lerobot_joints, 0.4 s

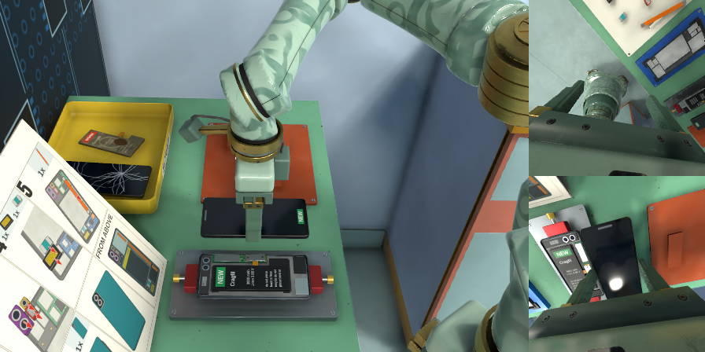R joints 89 98 -88 129 114 -97 97, 336 -431 61, -1 0 -100, -58 -82 1, 73. L joints 114 7 -88 102 138 -111 131, 410 -36 180, 0 0 -100, 0 -100 0, 110. Torso joints 237. Base. Camera 648 -7 612, -45 -58 -67, -81 58 4
{"right_j1.pos": 89.1, "right_j2.pos": 98.2, "right_j3.pos": -87.7, "right_j4.pos": 129.5, "right_j5.pos": 114.3, "right_j6.pos": -97.3, "right_j7.pos": 96.6, "right_grip.pos": 66, "left_j1.pos": 113.5, "left_j2.pos": 7.4, "left_j3.pos": -87.9, "left_j4.pos": 101.6, "left_j5.pos": 137.7, "left_j6.pos": -111.3, "left_j7.pos": 130.8, "left_grip.pos": 100, "t1.pos": 237.3, "forward.pos": 0.0, "left.pos": 0.0, "turn_left.pos": 0.0}

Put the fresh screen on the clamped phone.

{"right_j1.pos": 88.1, "right_j2.pos": 83.3, "right_j3.pos": -84.9, "right_j4.pos": 128.1, "right_j5.pos": 114.9, "right_j6.pos": -101.5, "right_j7.pos": 111.8, "right_grip.pos": 56, "left_j1.pos": 113.5, "left_j2.pos": 7.4, "left_j3.pos": -87.9, "left_j4.pos": 101.6, "left_j5.pos": 137.7, "left_j6.pos": -111.2, "left_j7.pos": 130.8, "left_grip.pos": 100, "t1.pos": 237.3, "forward.pos": 0.1, "left.pos": 0.1, "turn_left.pos": 0.0}
